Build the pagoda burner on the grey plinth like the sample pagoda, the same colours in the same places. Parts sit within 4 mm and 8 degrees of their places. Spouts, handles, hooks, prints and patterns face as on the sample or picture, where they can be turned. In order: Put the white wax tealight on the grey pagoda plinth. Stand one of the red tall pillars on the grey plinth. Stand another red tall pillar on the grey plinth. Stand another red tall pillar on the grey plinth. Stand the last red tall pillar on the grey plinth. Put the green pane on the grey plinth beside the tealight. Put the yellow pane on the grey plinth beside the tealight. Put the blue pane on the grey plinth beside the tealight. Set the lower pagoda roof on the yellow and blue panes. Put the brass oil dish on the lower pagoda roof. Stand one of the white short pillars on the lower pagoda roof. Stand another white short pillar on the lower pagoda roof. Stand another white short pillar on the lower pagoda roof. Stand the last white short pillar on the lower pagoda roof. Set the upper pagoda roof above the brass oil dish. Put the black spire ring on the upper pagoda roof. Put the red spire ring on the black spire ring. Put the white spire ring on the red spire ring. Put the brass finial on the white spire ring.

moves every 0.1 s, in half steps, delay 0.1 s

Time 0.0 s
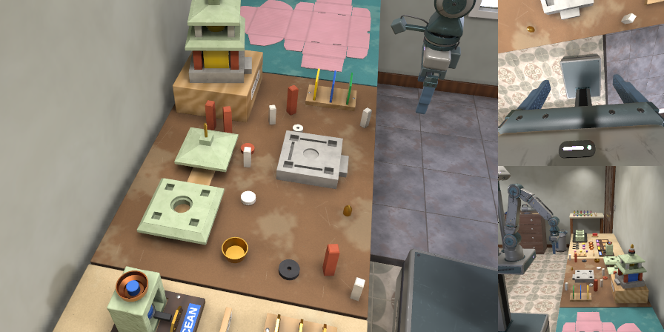C546 R597653456500600500528500596110e659539431

hold
B504500500
B515500501
B531500502
B546500504
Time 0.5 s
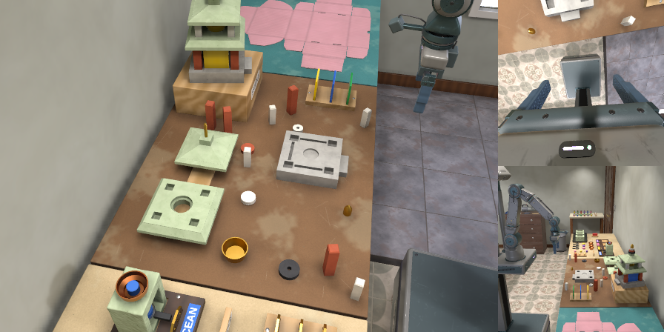C546 R594653457500600501528500596110e657539432

B556500505
B562500506
B563500506
B559500505
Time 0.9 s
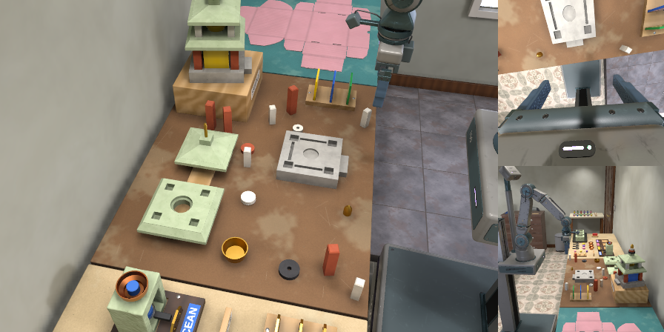C546 R571653462500600500527500596110e637539437

B550500505
B538500504
B523500503
hold
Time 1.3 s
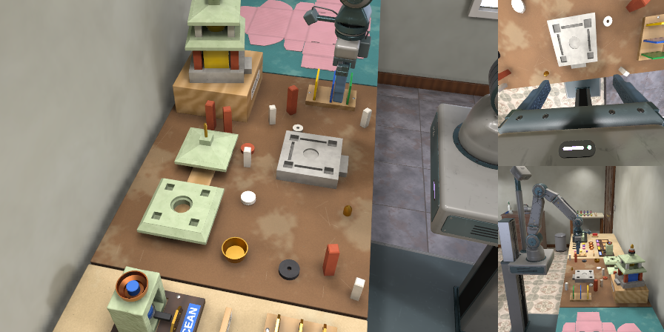C546 R552653466500600500526500597110e617539443

hold
hold
hold
hold
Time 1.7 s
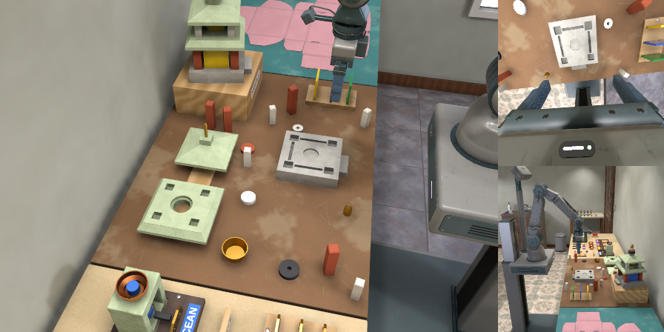C546 R551653466500600500526500597110e615539443

hold
hold
hold
R492506494500498503460
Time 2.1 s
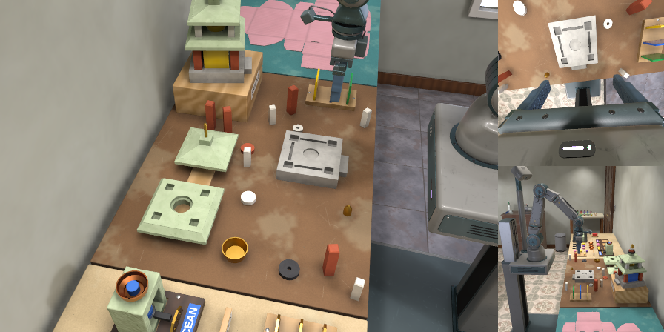C546 R551653466500600500526500597110e615539443

R483514487501494506460
R465530476502490511467
R449544464502484517500
R435556453503480520500
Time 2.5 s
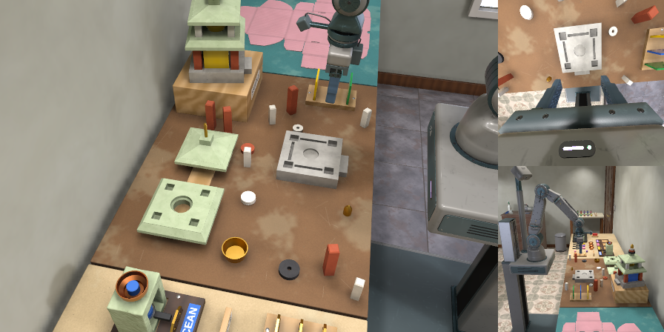C546 R546657463495600501521500598059e612539443

R429560448503478522500
R429558451503478522500
R438550456501482521500
R456536469501486516500
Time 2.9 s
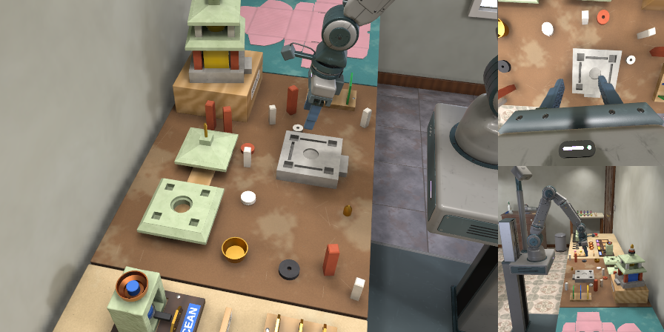C546 R532669453480598501506500600059e600543444

R472522481502492511500
R487508490501496506500
hold
R500500500
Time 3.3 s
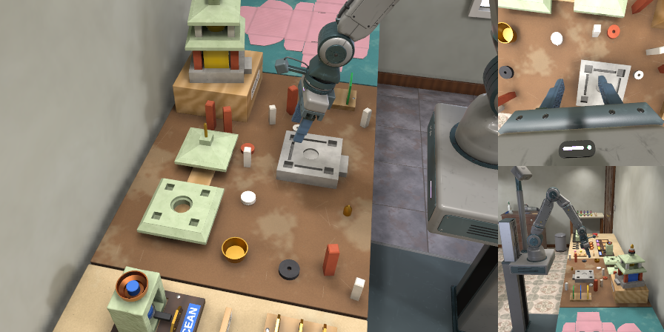C546 R527673450474597501501500600059e594546444

hold
hold
R491508496500500497500
R478520489499500494500
R458540476500500490500
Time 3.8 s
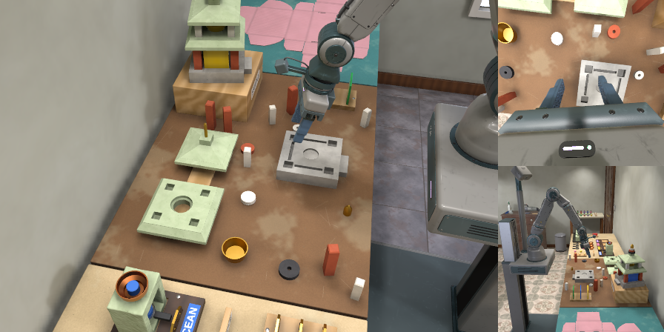C546 R527674449474597500501500600059e593546444

R444556465501500486500
R431568455502500481500
R426572451500500480500
R426574451500500480500
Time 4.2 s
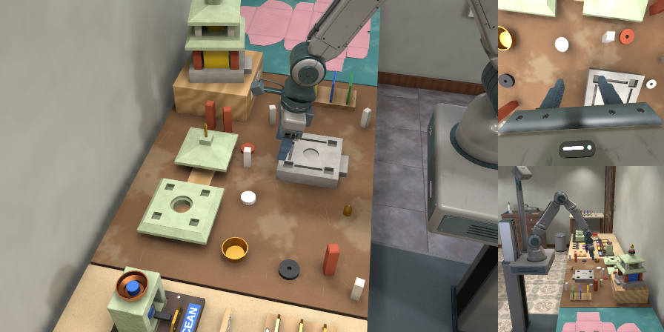C546 R516684443484599501501500600059e577555440

R431570455499500482500
R443564462499500484500
R459554474500500490500
R478544486499500494500
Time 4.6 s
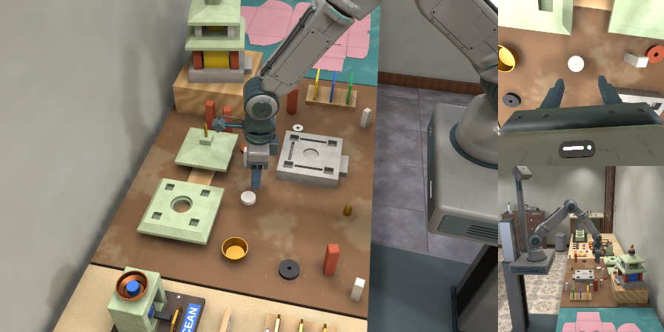C546 R502698434498600500501500600059e559572435

R491536496
R498522499
hold
hold
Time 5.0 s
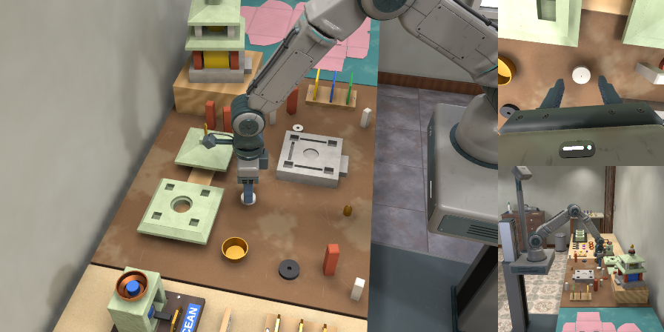C546 R499706433500600500501500600059e554579434

hold
hold
R498514503
R495528504502498501500
R496538502
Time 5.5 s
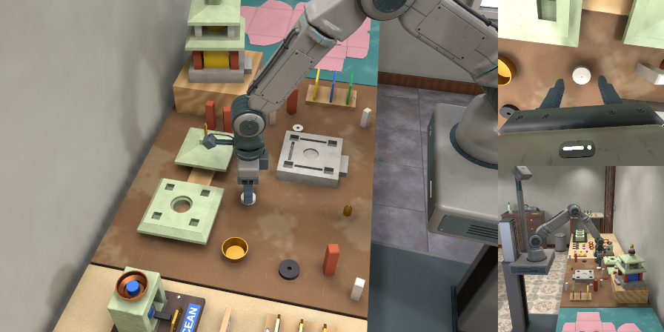C546 R499706433500600500501500600059e554579434

R500534500
R502522501
hold
hold
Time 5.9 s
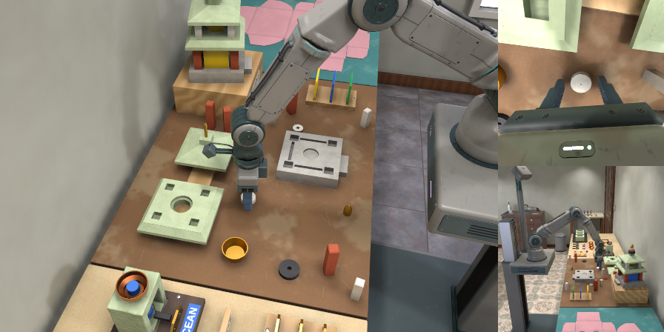C546 R499713433500600501500499600059e551584434

R500498500500500500474
hold
R500500500
hold
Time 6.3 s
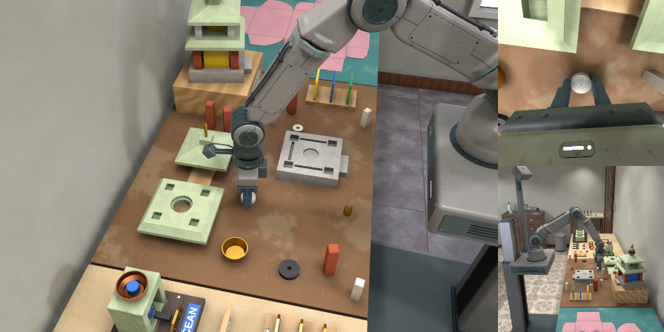C546 R498713433500600501500499600035e551584434

hold
R500500500500500500497
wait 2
R500488500
R502476501
R511458508
R527448521
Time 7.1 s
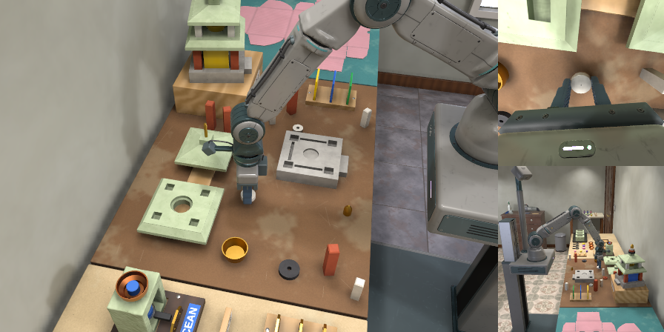C546 R499710433500600501500499600035e552583434

R550452540
R569468558
R580478566
R583480569
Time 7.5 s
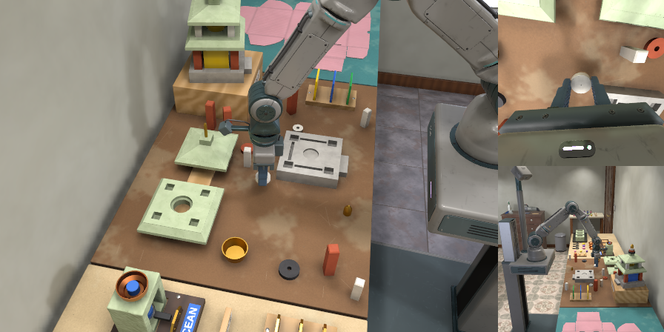C546 R510702442499600501500499600035e559572438

R585480567
R585480567
R583480566
R581484565
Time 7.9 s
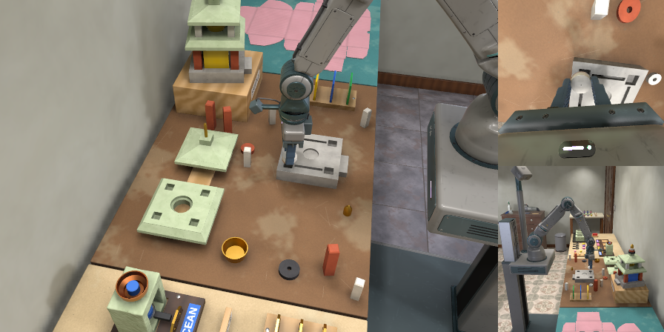C546 R527698455499600500500500600035e568563447

R567498554
R550516540
R526526522
R511528508
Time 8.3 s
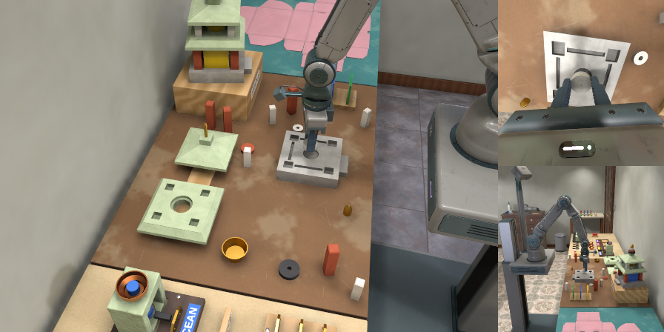C546 R540698465499600500500500600035e574559455

R502518501
hold
hold
hold
R500502500
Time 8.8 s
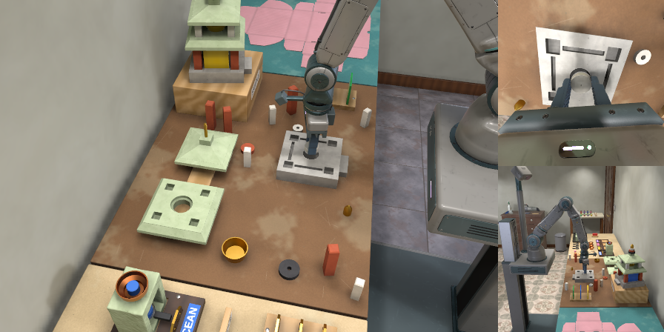C546 R540701465500600500500500600035e572561456

R501506498
R501508498
R501510498
R500510500
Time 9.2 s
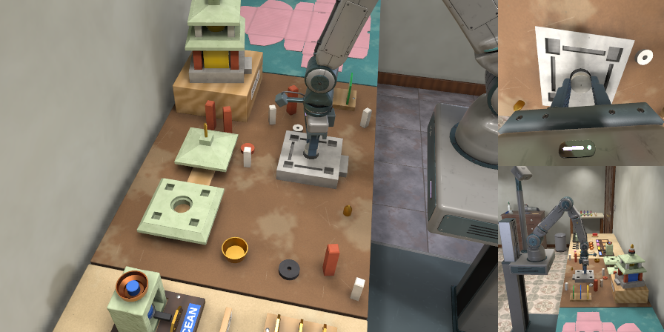C546 R540703465500600500500500600035e571562456

R500510500
R500510500
R500510500
R500508500
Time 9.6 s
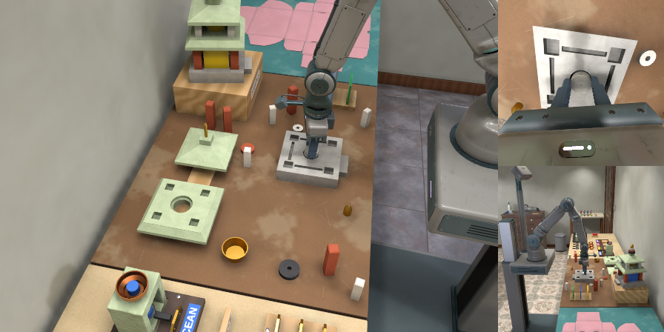C546 R540705465500600500500500600035e570564456

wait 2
R500500500
hold
R500500500500500500516
hold
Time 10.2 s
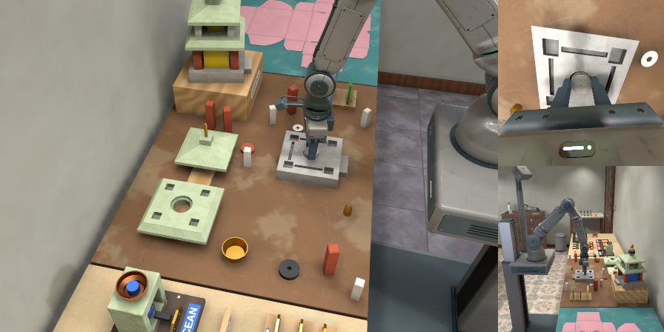C546 R540706465500600500500500600035e569564457

hold
hold
R500498500
R500488500
R496476502500500500493
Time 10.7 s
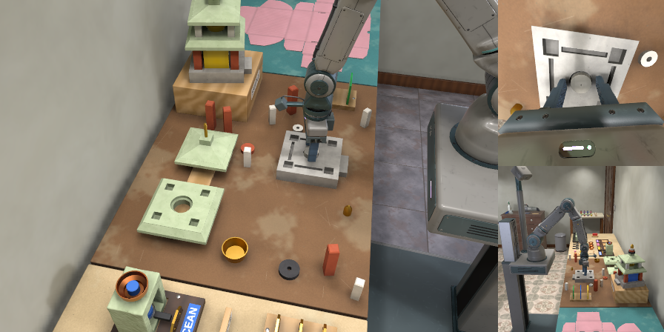C546 R540705465500600500500500600051e569564456

R483462509500498500500
R463456519
R439456531498496499500
R420462542498494499500
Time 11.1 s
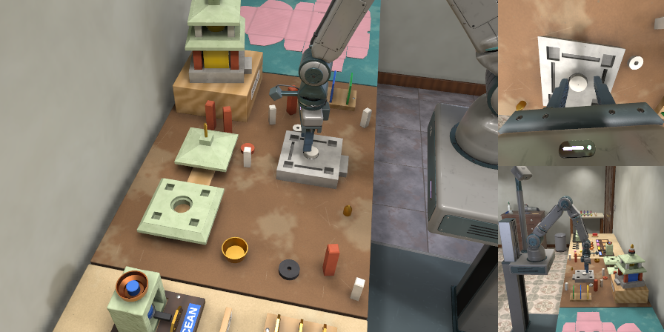C546 R535698467500600501499499600044e573561456

R408466548500492500500
R407468550500492500500
R406466547500492500500
R406466547500492500500
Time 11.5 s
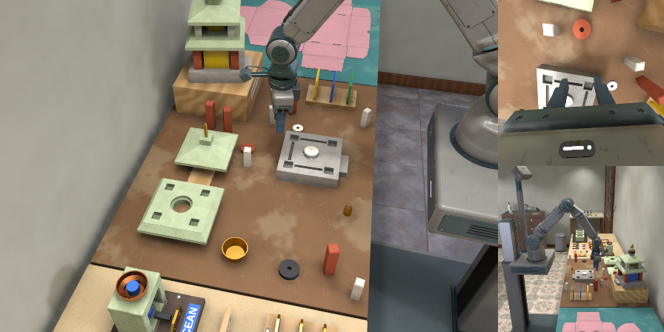C546 R517690477500600500494500600044e571564461

R405466548500492500500
R408466548500492500500
R409468546502492501500
R414472543502494501500
